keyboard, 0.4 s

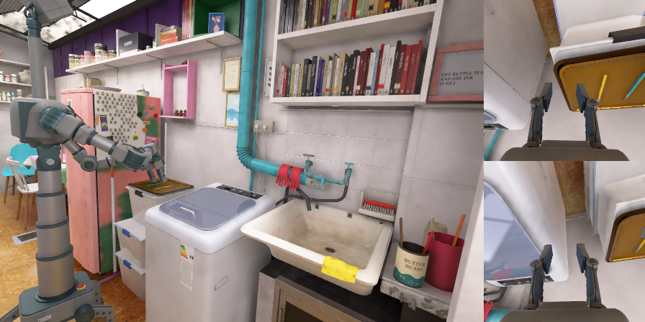R -494 389 1496, 27 93 24, -65 -1 76, 43. L -623 444 1671, 26 94 23, -65 0 76, 43. Base. Camera 539, 1 16 99, 100 -6 0

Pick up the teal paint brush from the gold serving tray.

R> d1 w1 L> d1 f1 w1 B 53 53 6.1
